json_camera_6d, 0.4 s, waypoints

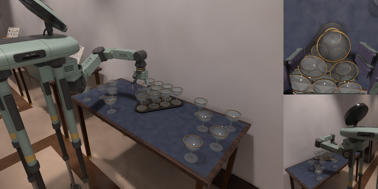R -1 -32 1314, 3 90 44, -83 -22 52, 106. Base. Camera 714, -3 -90 -44
{"arm": {"position": [-0.001, -0.032, 1.314], "rotation": [-0.563, 0.382, -0.732, -0.826, -0.225, 0.518], "gripper": 0.106}, "base": [0.000, 0.000, 0.000]}

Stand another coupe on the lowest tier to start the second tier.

{"arm": {"position": [0.019, -0.015, 1.234], "rotation": [-0.564, 0.380, -0.733, -0.825, -0.227, 0.518], "gripper": 0.106}, "base": [0.000, 0.000, 0.000]}
